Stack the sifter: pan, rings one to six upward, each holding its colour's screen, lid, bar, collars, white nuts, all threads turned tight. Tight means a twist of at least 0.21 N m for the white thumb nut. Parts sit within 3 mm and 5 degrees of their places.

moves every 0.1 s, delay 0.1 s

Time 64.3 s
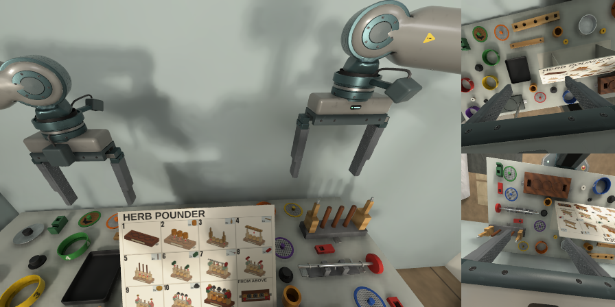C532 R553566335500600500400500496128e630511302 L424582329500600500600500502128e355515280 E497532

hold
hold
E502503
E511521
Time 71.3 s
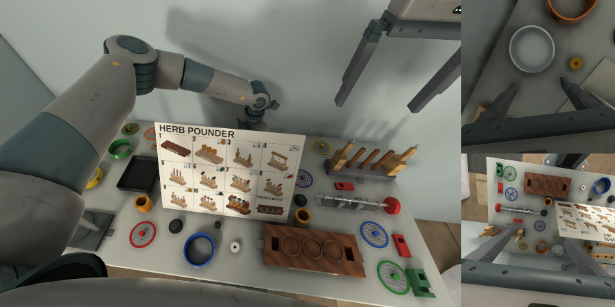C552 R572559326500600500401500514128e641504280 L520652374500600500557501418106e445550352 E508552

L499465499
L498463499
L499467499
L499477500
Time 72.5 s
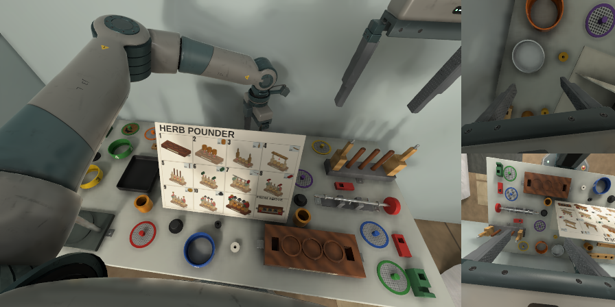C552 R572559326500600500401500514128e641504280 L524637377499600500518500402106e447543352 E508552

L518500510500556500500e523511499
L518499510500556499500e521508498
L518499510500556499500
L516499510500554500500
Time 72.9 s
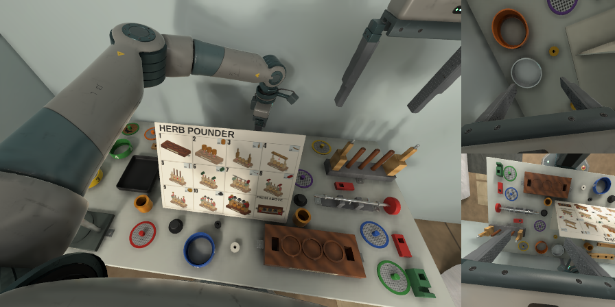C552 R572558326500600500401500514128e641504280 L530636381500600500452500412106e454545351 E508552

L516499509500551500500
L513499508500543500500
L510499506500534500500
L505499503501521500500
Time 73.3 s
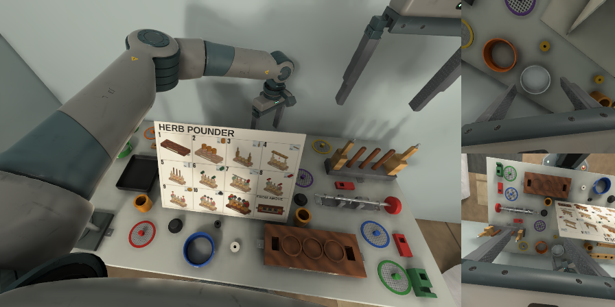C552 R571558326500600500401500514128e641504280 L535636384499600499413499451106e460548350 E508552

hold
hold
hold
L498512502
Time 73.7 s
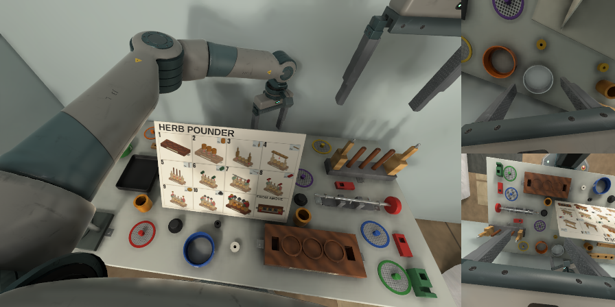C552 R571558326500600500401500514128e641504280 L536636385499600500409500459106e461549350 E508552

L497526504
L497536503
L498535502
L499529500
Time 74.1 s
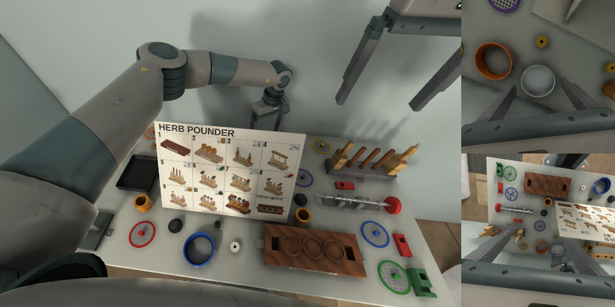C552 R571558326500600500401500514128e641504279 L536647386499600500409499458106e462555350 E508552

L499521499
L499511498
hold
hold
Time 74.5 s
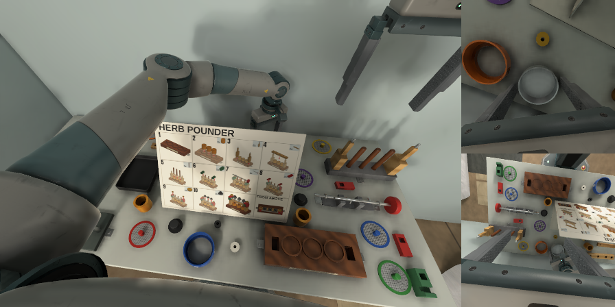C552 R571558326500600500401500514128e641504280 L536652386499600500409500458106e463559349 E508552

L498499499500500500478
hold
hold
hold
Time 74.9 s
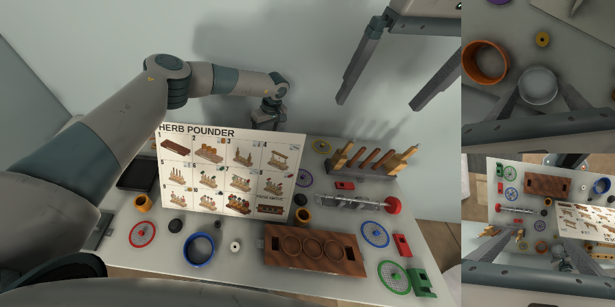C552 R571558326500600500401500514128e641504280 L536653386499600500409499458089e463559349 E508552

hold
L499499499500500499495
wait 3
L499483499
L498467499
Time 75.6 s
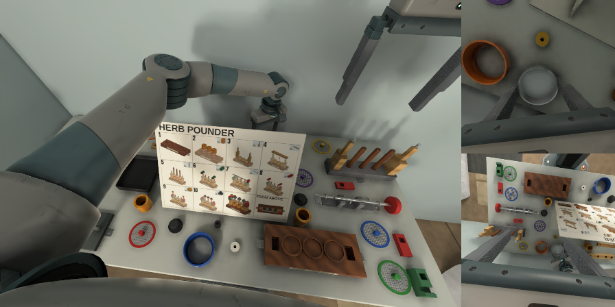C552 R571558326500600500401500514128e641504280 L536652386500600500409500458089e462559350 E508552

L492448499
L483442496
L468444493500499500500
L454454491499497500500
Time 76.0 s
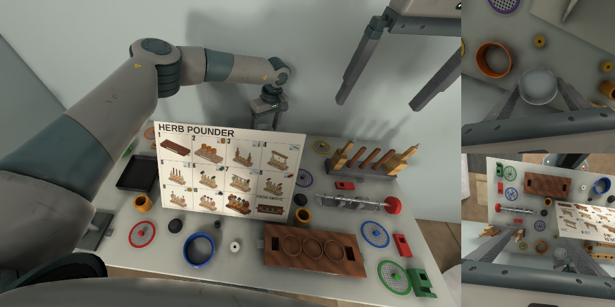C552 R571558326500600500401500514128e640504280 L532636385500600501409501458089e454547351 E508552

L442467489499496500500
L436477488499496500500e440480499
L433484488499497501500e438483495
L432486487499497501500e436486491
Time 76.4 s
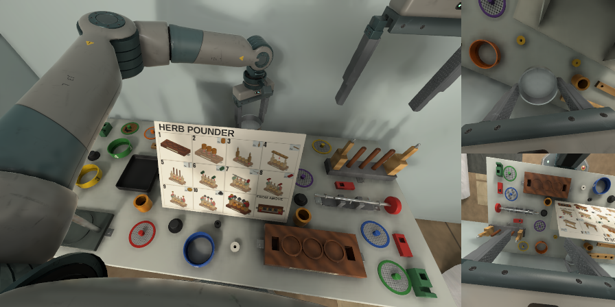C552 R571558326500600500401500514128e641504279 L513624382500600501411501455089e432538351 E508552

L432488487499496500500e436490488
L431488487499496500500
L431488487499496500500
L431488488499496501500
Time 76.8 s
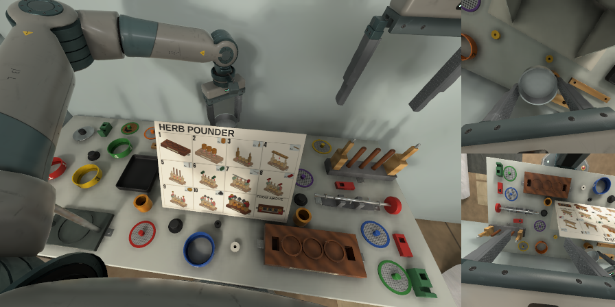C552 R572558326500600500401500514128e641504279 L489620378501600500413501451089e408534346 E508552

L432488487
L432488487500497501500e443496472
L433488486500496500500e445496469
L433489484500496500500e445497465
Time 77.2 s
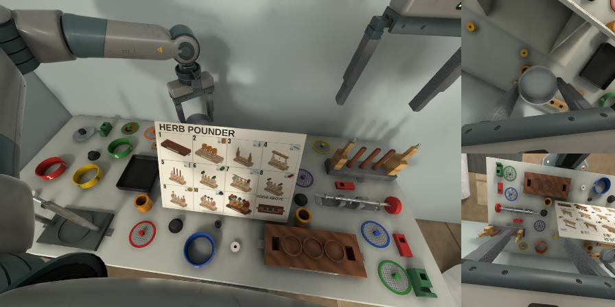C552 R572558326500600500401500514128e641504279 L465616374500600501415501447089e387532335 E508552

L435492479499496500500
L437494473499496501500
L441498466499496501500
L444500460500497501500
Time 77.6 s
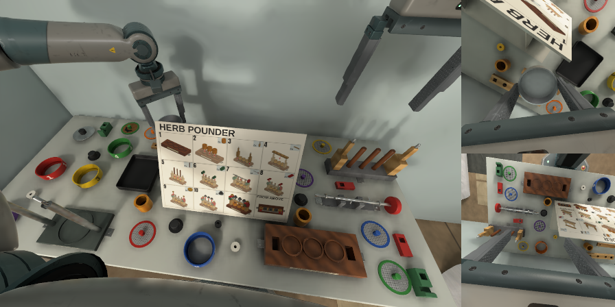C552 R572558326500600500401500514128e641504280 L442613367501600500418501443089e367534321 E508552

L449504454500497501500
L453506451500496500500e459513449
L455508449499496500500e461514446
L456509448499496500500
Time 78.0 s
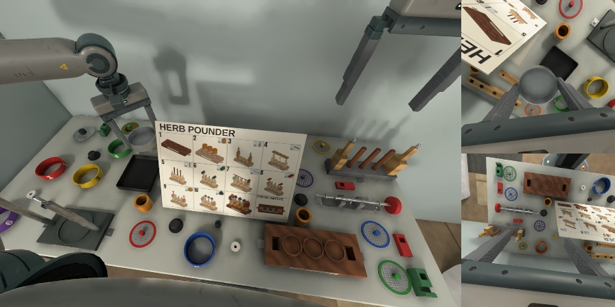C552 R572557327500600500401500514128e641504280 L424615351500600501420501440089e351538302 E508552

L456509447499497500500
L456509447499496501500
L456509447499496501500
L456508448500496501500
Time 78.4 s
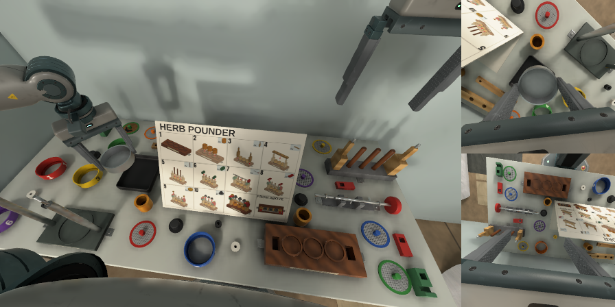C552 R572558327500600500401500514128e642504280 L408619333500600500423501436089e339547278 E508552

L456508448500497500500
L456509448500497500500e490532418
L457512448499496500500e496531418
L459516450499496501500e502530421
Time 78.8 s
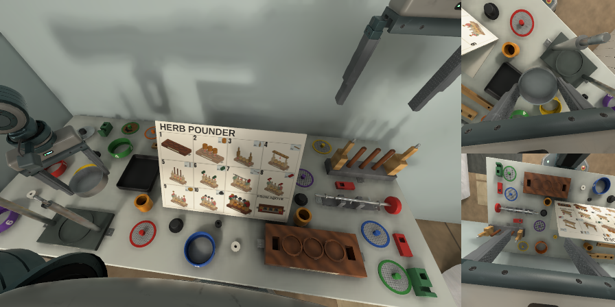C552 R572557327500600500401500514128e642504280 L392622315501600501426501433089e334559248 E508552

L463524455499497501500e507525428
L469532462500498501500
L479536474
L488533485500499501500
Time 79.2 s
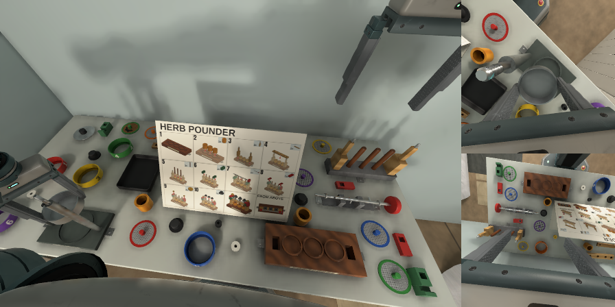C552 R572557327500600500401500514128e642504281 L379632300501600500428501430089e337566224 E508552

L496521494
hold
L501501499
hold
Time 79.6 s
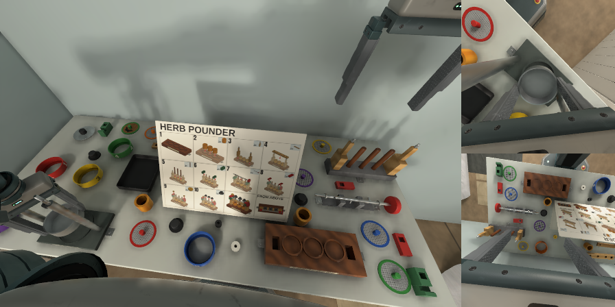C552 R572558327500600500401500514128e642504281 L377639298500600500429500430089e338566223 E508552

hold
hold
hold
L502498500
hold
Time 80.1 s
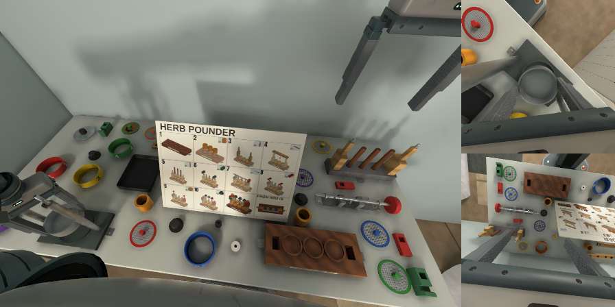C552 R572558327500600500401500514128e642504281 L377639298500600500429500430089e338566223 E508552

hold
L501499499
hold
hold
L501509496e501504499
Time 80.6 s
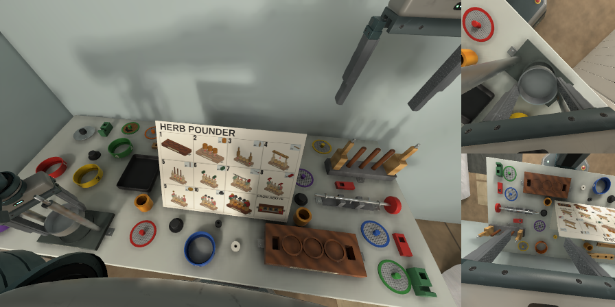C552 R572558327500600500401500514128e642504281 L378639298500600500429500430089e338565223 E508552

L500519494e501504496
L500523494e501503498
L500520497e500502501
L501514499
